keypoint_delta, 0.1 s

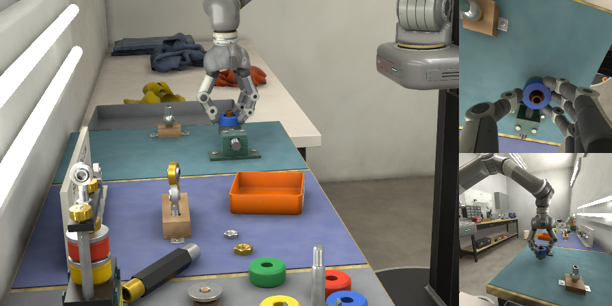R -17 466 1844, 1 100 1, 96 -1 29, 50, tips 0 -35 175, 30 22 177, 0 38 178, -30 24 177. Camera 1399, -1 29 96, 100 3 0

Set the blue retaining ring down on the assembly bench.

R502499499525500483472500518t500530489i500489496m500478495r500486495
